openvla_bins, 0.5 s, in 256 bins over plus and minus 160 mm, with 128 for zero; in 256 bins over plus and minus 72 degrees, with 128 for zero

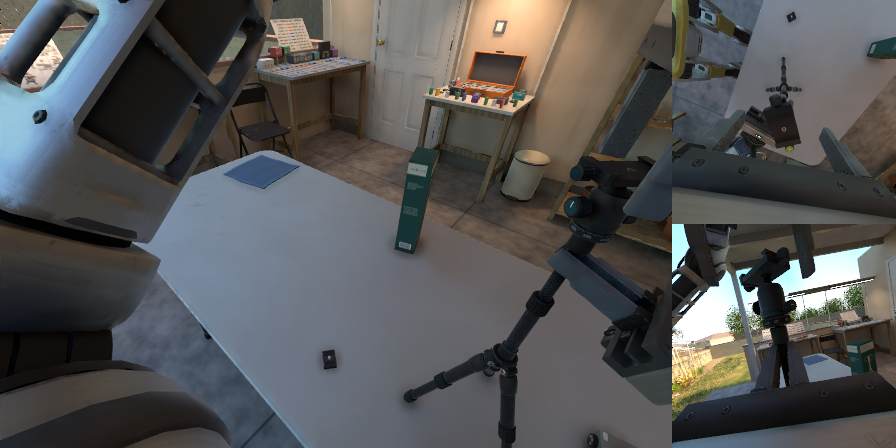R 242 36 303, -61 -68 41, 77 -39 50, 12. L 242 -46 238, 0 79 61, 47 -54 70, 104. Base. Camera 623, 0 -79 -61

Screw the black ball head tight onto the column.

128 128 128 128 128 128 21 128 128 128 128 94 102 136 128 128 128
